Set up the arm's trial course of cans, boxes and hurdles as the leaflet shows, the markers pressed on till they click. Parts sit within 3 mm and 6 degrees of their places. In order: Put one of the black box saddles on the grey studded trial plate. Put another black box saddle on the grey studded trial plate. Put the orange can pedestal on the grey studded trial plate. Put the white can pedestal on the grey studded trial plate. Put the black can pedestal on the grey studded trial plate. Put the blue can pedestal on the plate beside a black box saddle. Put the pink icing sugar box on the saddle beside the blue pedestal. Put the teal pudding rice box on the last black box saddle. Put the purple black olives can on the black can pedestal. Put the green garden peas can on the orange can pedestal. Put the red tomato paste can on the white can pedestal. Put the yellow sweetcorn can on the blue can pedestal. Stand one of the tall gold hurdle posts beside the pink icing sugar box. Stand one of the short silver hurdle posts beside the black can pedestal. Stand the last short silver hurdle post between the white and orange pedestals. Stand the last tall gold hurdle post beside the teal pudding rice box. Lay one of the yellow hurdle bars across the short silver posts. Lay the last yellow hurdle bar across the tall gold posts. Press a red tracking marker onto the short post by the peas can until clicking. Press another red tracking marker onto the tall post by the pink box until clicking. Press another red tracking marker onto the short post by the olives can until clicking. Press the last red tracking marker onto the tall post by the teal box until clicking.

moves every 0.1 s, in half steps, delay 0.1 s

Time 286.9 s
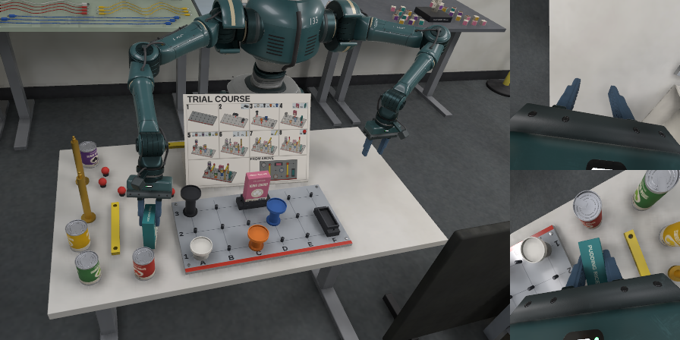C541 R461713432503591459400500494030e441643526 L635713531500600500405500470052e676628586

R571438514500496500500
R586446519500496500500
R595456522500494500500
R600464522500494500500e518482482
R604474522500494500500
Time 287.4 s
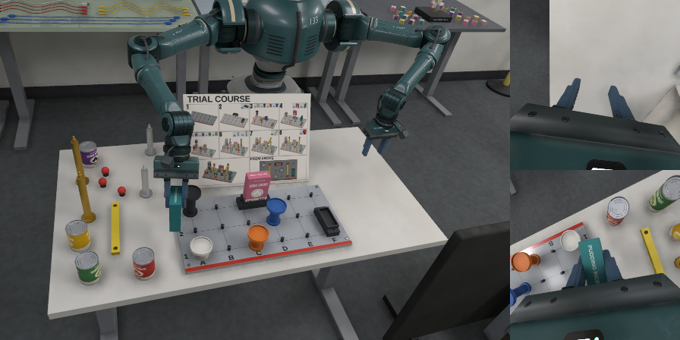C541 R482699437504591459401500490030e443639523 L635713531500600500405500470052e676628586

R607480523500494500500
R607484523
R607484523502496499500
R605484524502494499500
R608484525499492498500
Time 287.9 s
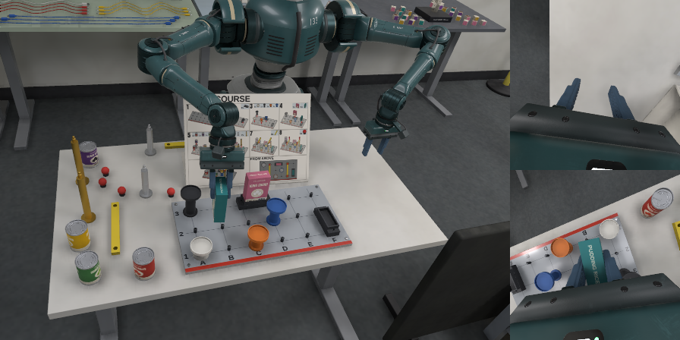C541 R511693443506591460401500485030e454637515 L635713531500600500405500470052e676629586

R607486523499494498500
R605488524500494500500e563492470
R605492524500494500500e570486469
R608496525500494500500e575492472
R608498525500494500500
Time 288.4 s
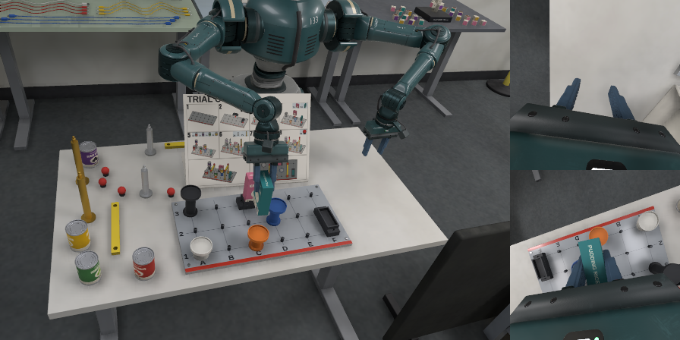C541 R537691449509591460402500480030e467636509 L635713531501600500405500470052e676628586

R607498523
R605504524499496498500
R605510524499494498500
R602522523500494500500
R600532522500494500500
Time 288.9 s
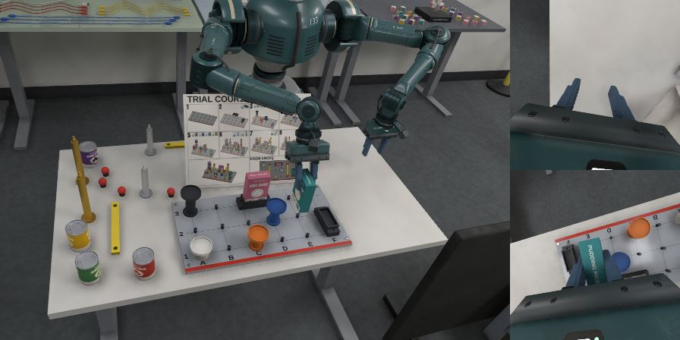C541 R569692456511591461403501475030e495638504 L635713531501600500405500470052e676628586

R591540521
R577544518497496499500
R550544512
R525540507500498500500
R507524501
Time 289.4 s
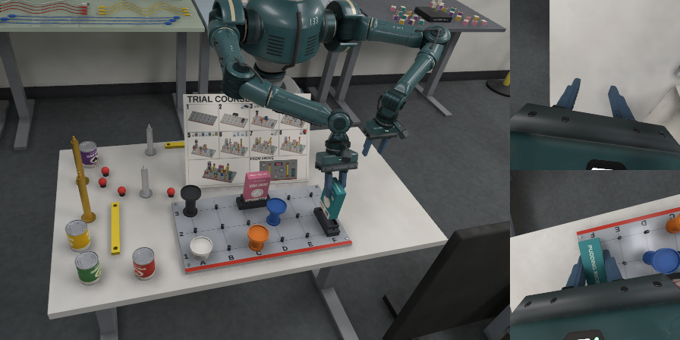C541 R589704460512591461404501472030e512644506 L635713531500600500405500470052e676628586

hold
hold
hold
R500502500
R500506500
R500508500
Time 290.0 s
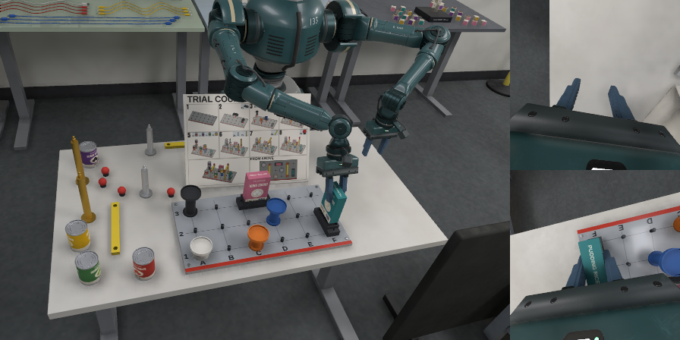C541 R589707460512591461404501471030e512645507 L635713531500600500405500470052e676629586

R500508500
R500508500
R500510500
R500510500
R500508500
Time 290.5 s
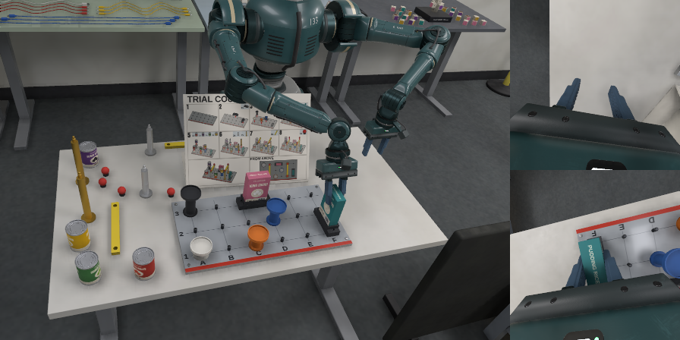C541 R589709460512591461404501471030e512647507 L635713531500600500405500470052e676629586

R500506500
R500508500
R500506500
hold
hold
